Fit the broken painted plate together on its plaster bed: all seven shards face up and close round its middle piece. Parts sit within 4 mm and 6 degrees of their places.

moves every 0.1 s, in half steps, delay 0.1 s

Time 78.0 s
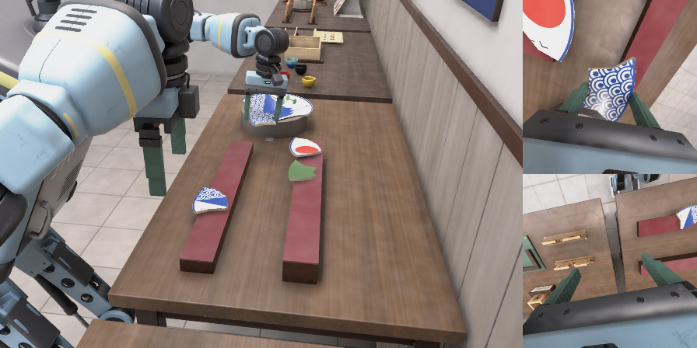C529 R466581398501600500506500600110e432555335 L496629569487599496401487493073e431574605

L467508618499500504500
L466510616
L467512611500500503500
L469514600500500503500
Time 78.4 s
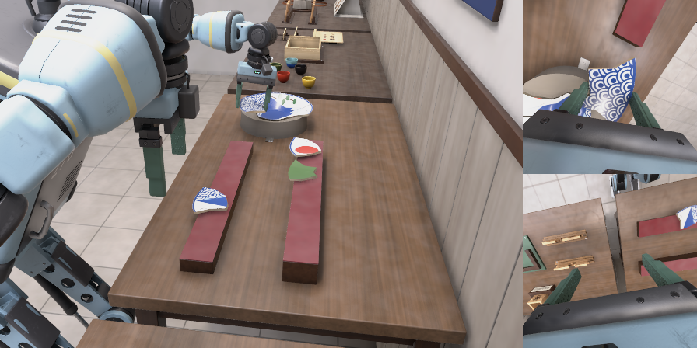C529 R466581398501600500506500600110e432556335 L489631592485599494401485493073e422576608

L474516583500500503500
L481516561
L489514540
L495512519
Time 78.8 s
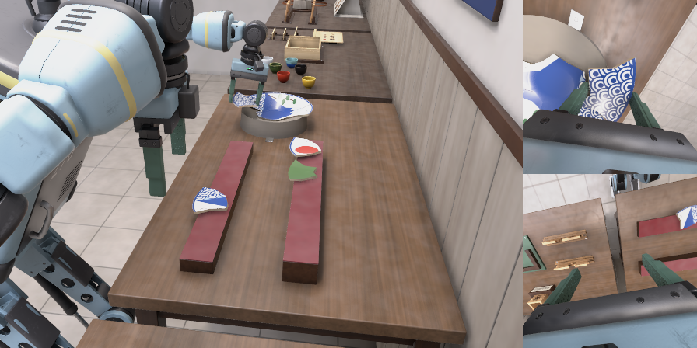C529 R466581398501600500506500600110e432556335 L482635611484598494402483493073e415578610

L498508506
hold
L500500500
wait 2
L503506500
